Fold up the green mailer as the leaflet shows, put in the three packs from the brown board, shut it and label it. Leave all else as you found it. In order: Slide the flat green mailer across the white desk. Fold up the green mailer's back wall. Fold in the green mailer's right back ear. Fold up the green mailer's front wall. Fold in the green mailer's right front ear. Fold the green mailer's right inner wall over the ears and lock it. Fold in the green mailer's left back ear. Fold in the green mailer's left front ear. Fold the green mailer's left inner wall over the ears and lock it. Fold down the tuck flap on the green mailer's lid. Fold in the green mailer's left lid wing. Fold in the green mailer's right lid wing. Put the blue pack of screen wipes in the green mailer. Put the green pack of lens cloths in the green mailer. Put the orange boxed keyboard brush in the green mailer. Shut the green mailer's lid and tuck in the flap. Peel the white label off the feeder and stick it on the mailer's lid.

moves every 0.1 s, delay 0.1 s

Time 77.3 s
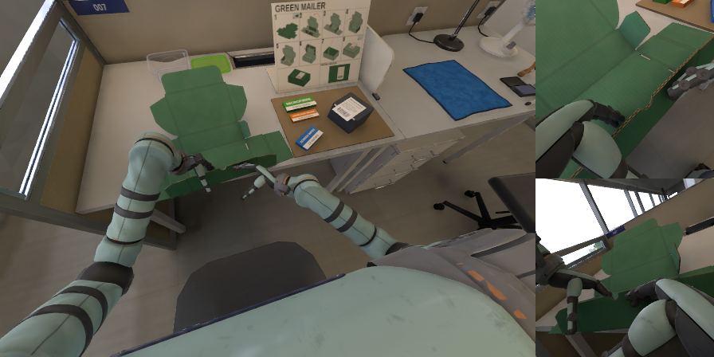C563 R485621307410532471470500595081t513490603i518590604m504589606e590614253 L462627311542584466512458410080t513510603i518411604m503408605e421611242 E484553

Lm493484495
Rm500504499 Lm493484496
hold
Lm493485496
hold
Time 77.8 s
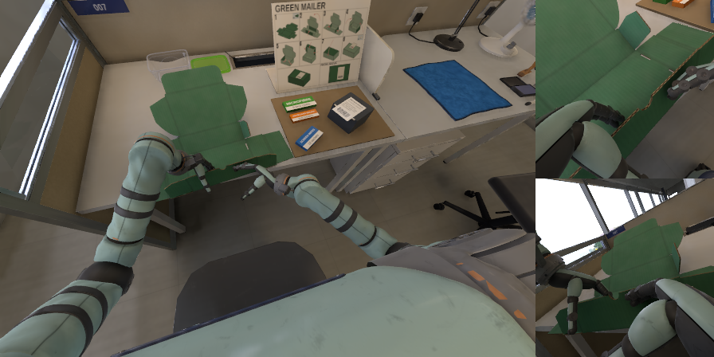C563 R485621307410532471470500595081t513490603i518590604m503590606e590614253 L462627311542584467512458410080t513510603i518411604m503409605e421611242 E484553

hold
Rm499503499 Lm493485496
hold
Lm493486496
Lm493486497
hold
Lm493487497
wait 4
Rm499503500 Lm493487497
Lm493488497
hold
Rm499502499
Lt500490501i500510501m498503500
L499509499497500499500m500511500
R500500501 Lt500492501i500508501m500513501
L500507498498500500500t500494500i500506500m499513501
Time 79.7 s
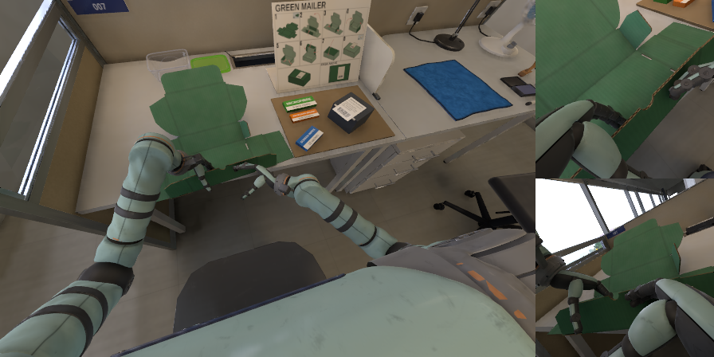C563 R485621307410532471470500595081t513490603i518590604m504589605e590614253 L462628311542584467512459410072t513502604i518420605m505414604e421611241 E484553

L501505498500500500500t500495500m498507501
L501504498501500500500t500495500i500504500m498501501
L500503499501500500500t500484500i500511500m498505501
L499504499502500500500t500499500i500501500m498501501
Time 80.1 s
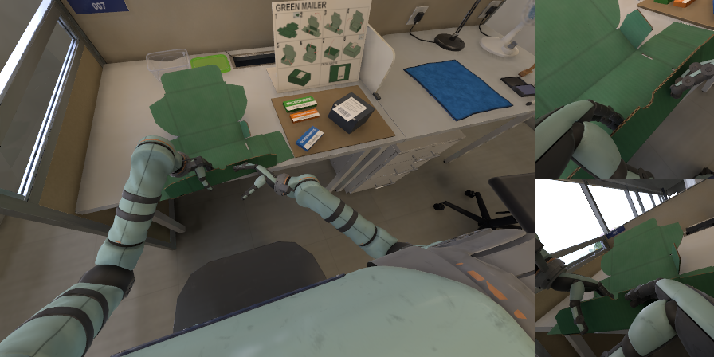C563 R486621307410532471470500595081t513490603i518590604m503589605e590614253 L462629312542585469512461409059t513496604i518425605m505424604e422612240 E484553

L499504500502500500500i500498500
L499503500502500500500t500507500m498498501
L499503500502500500500m498497502
L499503500502500501500m498495502
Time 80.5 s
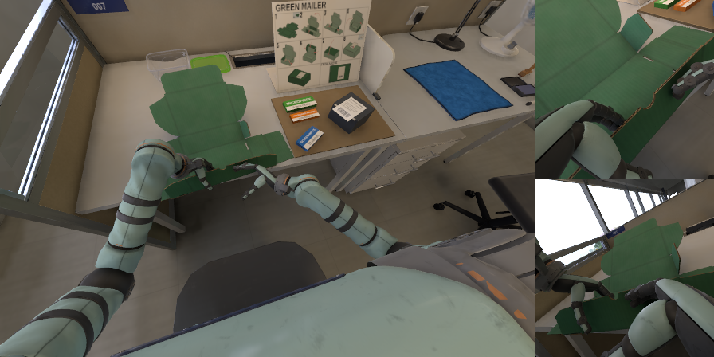C563 R485621307410532471470500595081t513490603i518590604m503589605e590614253 L461629312542587473512465407056t513495605i518425605m504429604e422612239 E484553

L499503501m498494502
L499503501500500500500m498492502
R504500498499499502500m500503499e506497501 L499503500m498490501
R514502494499497504500m500503499 L499503499500499500500m498489501
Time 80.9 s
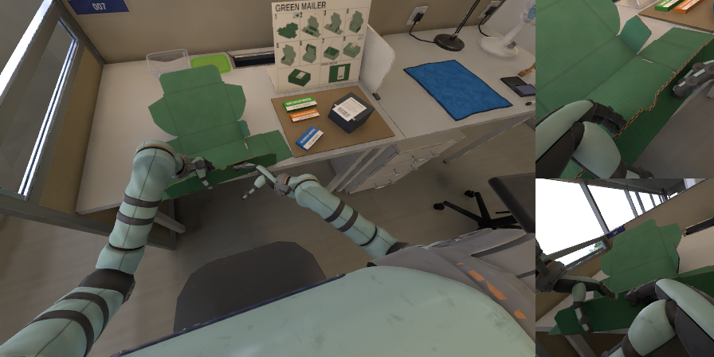C563 R486621307409531471469500595081t513490603i518590604m503590605e590614253 L461630313541588475512468406056t513497605i518425605m504431605e422613238 E484553

R523504493499497505500 Lm498487501
R530506493498498505500e541470517 Lm498486501
R534509498m500499501e533475507 Lm498486501
R535510505500497499500m500498501 Lm498485501
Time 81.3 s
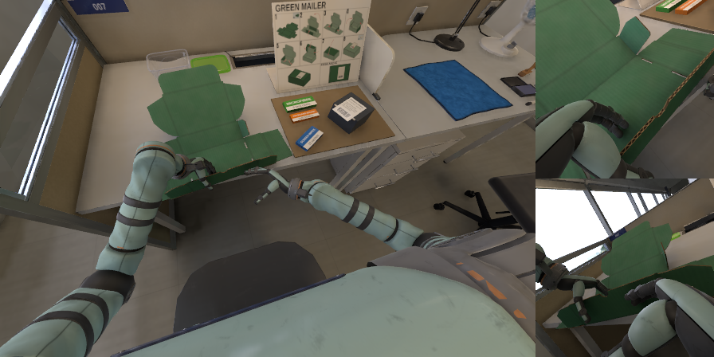C563 R497623304409525467466500594081t513490603i518590604m503592604e604606258 L461630313541588476513469406056t513497605i518425605m503430605e422613238 E484553

R533508510502494496500m500497501 Lm498484501
R531507514503493493500 Lm498483501
R526506515503494492500m500499500 Lm498482501
R519505512502495493500 Lm498481500
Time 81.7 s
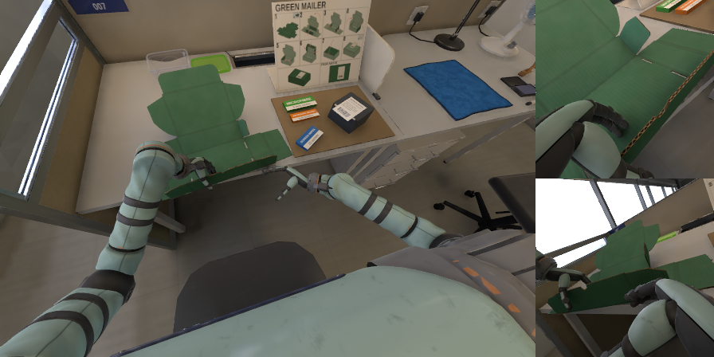C563 R513628310415534461458500591081t513490603i518590604m503590605e611599257 L461629313541588476513469406057t513497605i518425605m503429605e422613238 E484553

R511503507502497496500
R504500502 Lm498480500
R500499500 Lm498480500
Lt500499499
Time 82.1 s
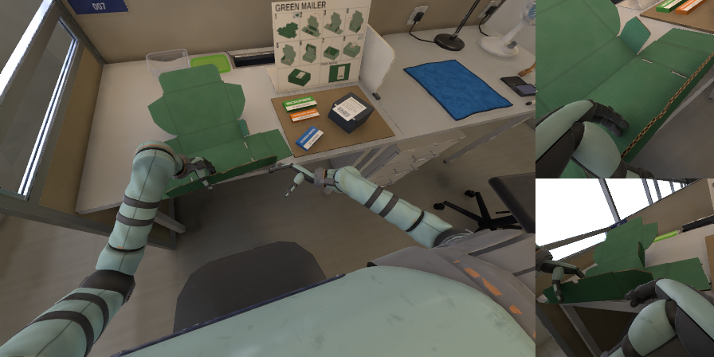C563 R516629312417537459456499590081t513490603i518590604m503590605e612598259 L461629313541588476513469406058t513497605i518425605m503427605e422613238 E484553

Lm498479500
hold
Lm498479500
R500499500 Lm498478499
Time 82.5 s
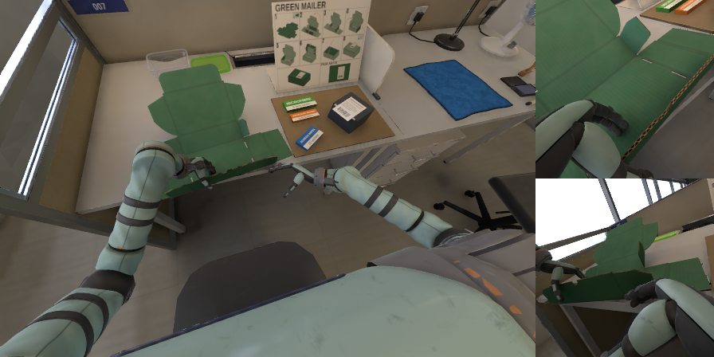C563 R516629312417537459456499590081t513490603i518590604m503590605e612598259 L461629313541588477513469406057t513496604i518425605m503427605e422613238 E484553

R500499501 Lt499500500
Lt499500501m498478499
Lm498478499
hold
R499499502
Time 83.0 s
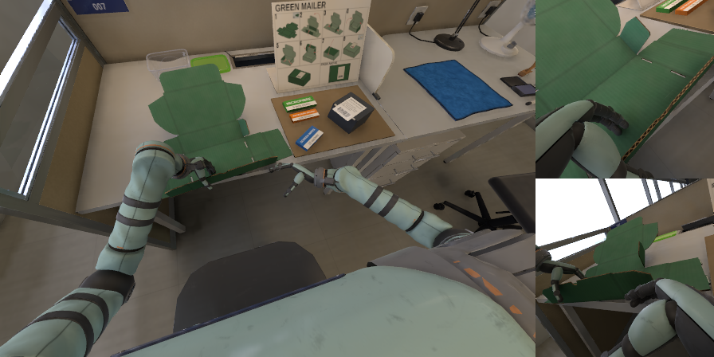C563 R516629312417537459456499590081t513490603i518590604m503590605e612598259 L461629313541588477513469406059t512497604i518425605m503425605e422613238 E484553

R498499511500499500500
R496499521500498500500 Lt500499500
R493498527 Lm498479499
R489495527 Lm498479500
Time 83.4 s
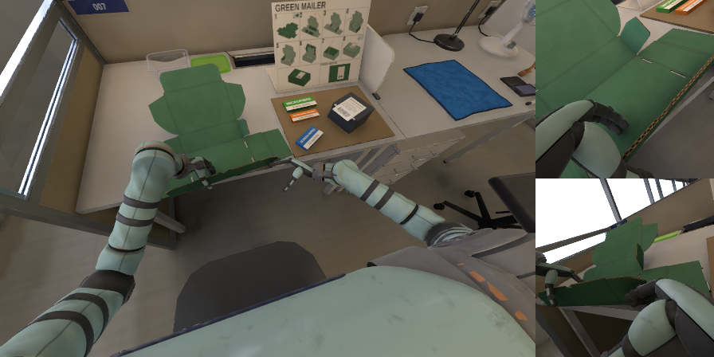C563 R515629319417537457454499589081t513490603i518590604m503589605e610599263 L461629314541588477513469406059t512497605i518425605m503424605e422613238 E484553

R483494523 Lt500499500m498480500
R478494517 Lm498482500
R473495509
R471496502 Lt500501500m498484500
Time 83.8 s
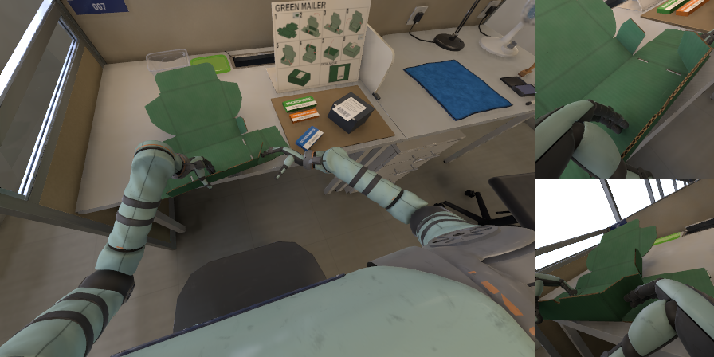C563 R505627327417537457454499589081t513490603i517588605m503589605e603600274 L461629314541589477513470406060t513496605i518425605m504422605e422613238 E484553

R472497494500500499500
R474498486i500502499 Lm497485500
R479500479 Lm497486500
R485502476
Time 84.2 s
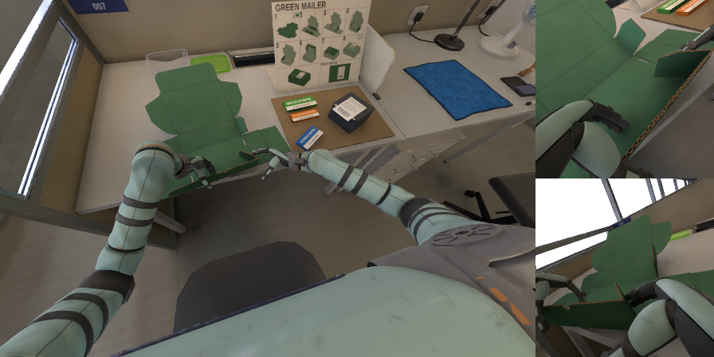C563 R495627322418538457454500589081t513490603i518590604m503590605e600600278 L461629314541589477513470406061t513497604i518425605m504422605e422613238 E484553

R491502478i501499500 Lt500499500m497487500
R496502483i500499501e504498497 Lm497487501
R498501490 Lm497488501
R499500498i500498501
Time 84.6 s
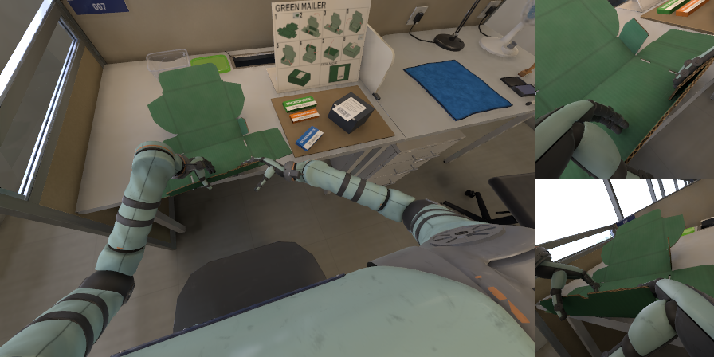C563 R493628316418538458454500589081t513490603i518591603m503591605e601600277 L461629314541589478513470406062t513499604i518425605m503422605e422613238 E484553

R502498511 Lt500497500m497489500
R507496524i500498501m500498501 Lt500496500
R517496528 Lm497490500
R527498525m500499500 Lt500497501m498490501
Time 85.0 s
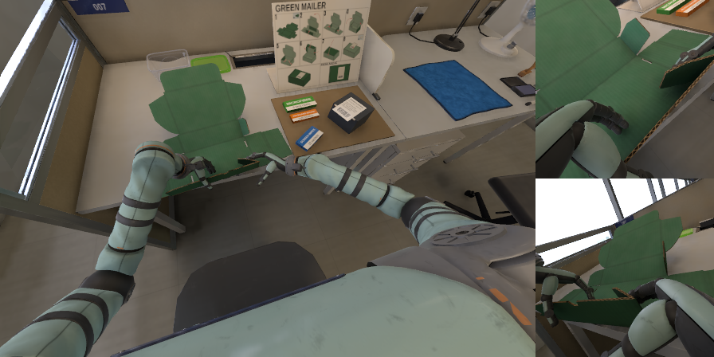C563 R495627322418538457454500589081t513490603i518589604m503590605e601600278 L461629314541588478513470406060t513497604i518425605m503423605e422613238 E484553

R535499514i499500500
R540499503501501500500i500501500m500501500 Lm498490501
R544495494504501498500m500501500 Lm497491501
R543490492507500497500
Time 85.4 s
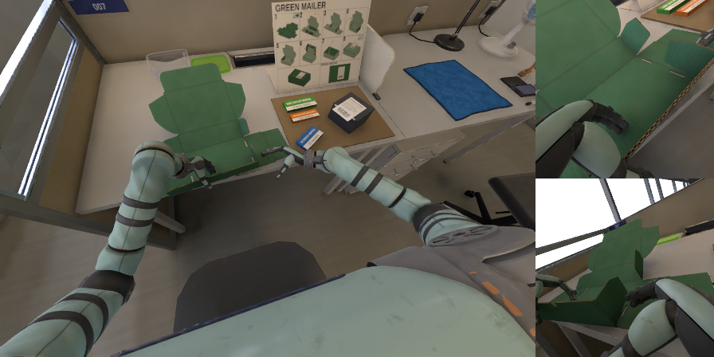C563 R511626327418539459455499589081t513490603i517589604m503589605e606598273 L461629314541588477513470406060t513496605i518425605m504423605e422613238 E484553

R527489508508499495500
R506491530509499493500 Lt500497500i500503500m499498500
R488495547509498491500 Lt500492500i500507500m500503500
R477496557509498491500 Lt500487499i500510500m500505500
